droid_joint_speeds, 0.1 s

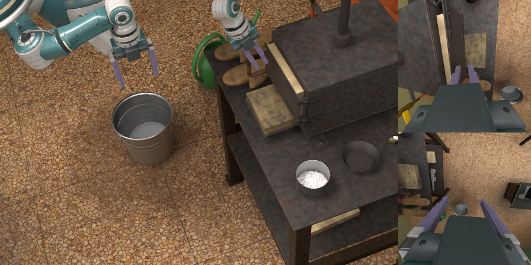R joints 92 -5 -73 82 -90 107 -92, 289 58 1187, 0 0 -100, 0 -100 0, 80. L joints 16 92 -38 127 56 -78 44, 251 409 1045, 14 35 -93, 3 -94 -35, 17. Torso joints 716. Camera 1364 -15 2311, -60 11 -80, 33 94 -11

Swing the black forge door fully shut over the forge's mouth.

[0.00, 0.00, 0.00, 0.00, 0.00, 0.00, 0.00, 0.00, 0.54, -0.50, 0.51, 0.35, 0.37, -1.22, 0.05, 0.28, 0.000]
